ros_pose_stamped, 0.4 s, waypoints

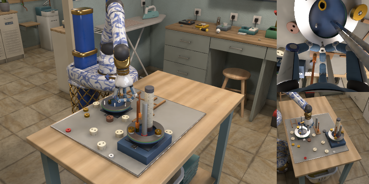R 447 -303 913, 4 5 -100, 31 95 6, 15, tips 0 -16 131, 13 7 131, -13 7 132. Base. Camera 1191 -1189 1538, -54 72 -45, 80 60 1
pose: {position: {x: 0.4473, y: -0.3028, z: 0.9126}, orientation: {x: 0.157, y: 0.987, z: 0.029, w: 0.015}}
gripper: {position: 0.0145}
thumb: {thumb_x: 0.0000, thumb_y: -0.0163, thumb_z: 0.1313}
index: {index_x: 0.0130, index_y: 0.0070, index_z: 0.1313}
middle: {middle_x: -0.0130, middle_y: 0.0070, middle_z: 0.1319}
base: {forward: 0.0000, left: 0.0000, turn_left: 0.000}

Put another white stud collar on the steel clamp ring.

pose: {position: {x: 0.4488, y: -0.3011, z: 0.9024}, orientation: {x: 0.160, y: 0.987, z: 0.032, w: 0.015}}
gripper: {position: 0.0002}
thumb: {thumb_x: 0.0000, thumb_y: -0.0123, thumb_z: 0.1291}
index: {index_x: 0.0072, index_y: 0.0031, index_z: 0.1274}
middle: {middle_x: -0.0071, middle_y: 0.0040, middle_z: 0.1280}
